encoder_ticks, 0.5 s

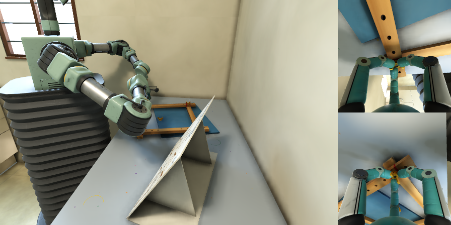R joints 51 49 -68 134 -158 125 120, 340 -211 32, 0 0 -100, -7 100 0, 13, tips 0 -15 133, 14 8 133, -11 6 132. L joints 91 27 -114 105 -119 79 -36, 459 112 28, 0 0 -100, -6 -100 -1, 10, tips 0 15 131, 8 -4 130, -12 -8 132. Torso joints 382. Base. Camera 131 -1026 500, 38 83 -41, 91 -40 1
2631,2603,1274,3569,250,3472,3410,13,0,-15,133,14,8,133,-11,6,132,3080,2353,750,3247,693,2951,1638,10,0,15,131,8,-4,130,-12,-8,132,382,0,0,2048

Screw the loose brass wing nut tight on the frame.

2636,2605,1267,3570,255,3463,3427,18,0,-18,133,17,9,134,-14,8,132,3079,2353,751,3247,692,2950,1640,0,1,7,124,-1,-8,125,-2,8,121,383,0,0,2048
